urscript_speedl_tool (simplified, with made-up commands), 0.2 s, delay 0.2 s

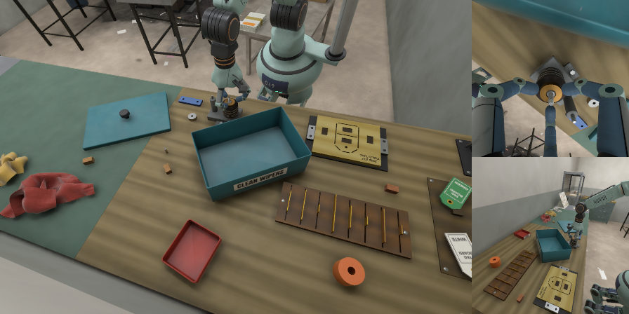R -54 541 574, 0 100 0, -100 0 -4, 40, tips 0 -28 133, 24 14 132, -24 14 132. Base. Camera 619, -5 84 54, 100 6 0

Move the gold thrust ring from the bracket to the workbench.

speedl(in_tool([0.002, -0.001, 0.000, 0.00, 0.00, 0.00]), a=5)
rq_move(186)
set_thumb([0.000, 0.013, -0.001])
set_index([-0.009, -0.008, -0.003])
set_middle([0.007, -0.007, -0.001])
set_base([0.000, 0.000, 0.00])
